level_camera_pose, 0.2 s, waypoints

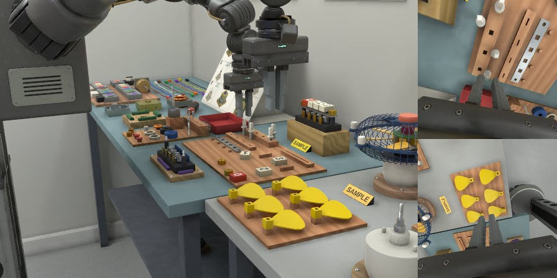R 115 201 901, 0 100 0, -93 0 -37, 8. L 93 346 1441, 0 100 0, -89 0 -45, 18. Base. Camera 1274, -1 28 96, 100 3 0
R529550475500600500407500463008 L523586610500600500411500455018 B500500500

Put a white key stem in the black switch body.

R529550475500600500407500463009 L523591610500600500411500455017
